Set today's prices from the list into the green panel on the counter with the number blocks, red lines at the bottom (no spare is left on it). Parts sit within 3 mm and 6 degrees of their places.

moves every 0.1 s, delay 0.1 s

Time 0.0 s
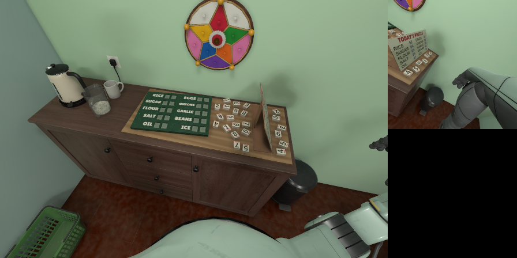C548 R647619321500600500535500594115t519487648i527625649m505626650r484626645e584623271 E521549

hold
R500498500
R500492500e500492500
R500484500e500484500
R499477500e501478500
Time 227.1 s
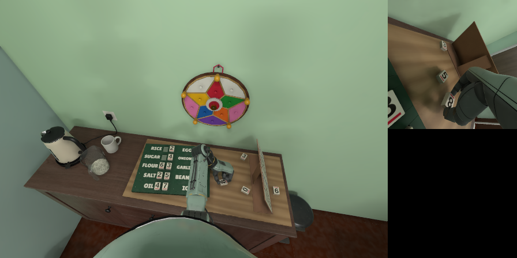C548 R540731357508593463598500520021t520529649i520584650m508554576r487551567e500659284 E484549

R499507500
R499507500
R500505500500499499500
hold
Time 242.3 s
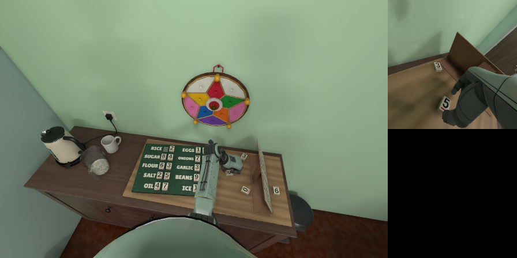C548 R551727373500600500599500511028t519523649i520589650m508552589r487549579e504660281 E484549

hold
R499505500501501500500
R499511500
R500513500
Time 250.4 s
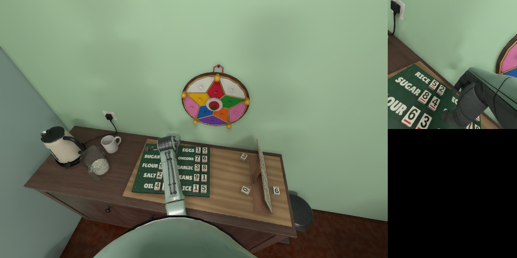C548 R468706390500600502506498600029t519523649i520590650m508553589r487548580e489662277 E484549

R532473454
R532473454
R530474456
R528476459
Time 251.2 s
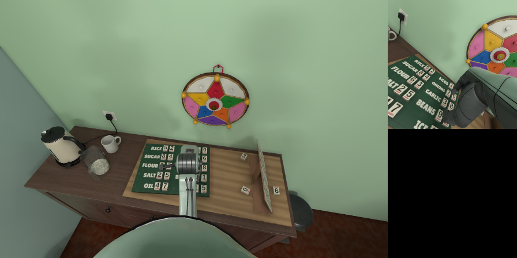C548 R491685356499600502506498600029t519523649i520590650m508553589r487548580e496668249 E484549

R503498497
R501500499
hold
hold
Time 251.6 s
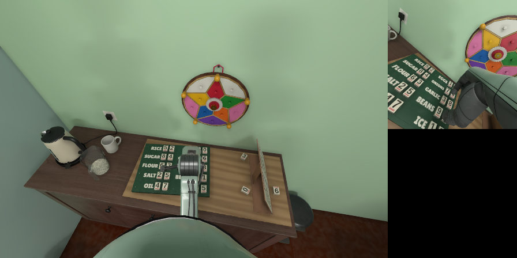C548 R493685355500600501506499600029t519523649i520590650m508553589r487548580e496668247 E484549

hold
hold
hold
hold
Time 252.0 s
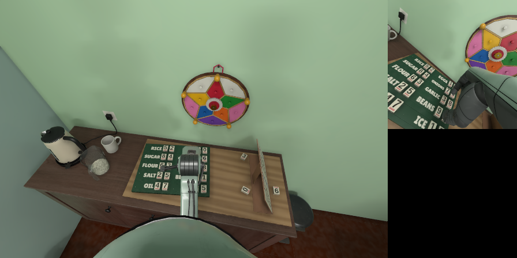C548 R493685355500600501506499600029t519523649i520590650m508553589r487548580e496668248 E484549

hold
hold
hold
hold
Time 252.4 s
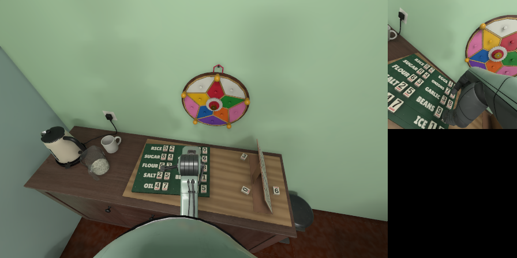C548 R493685355500600501506499600029t519523649i520590650m508553589r487548580e496668248 E484549

done
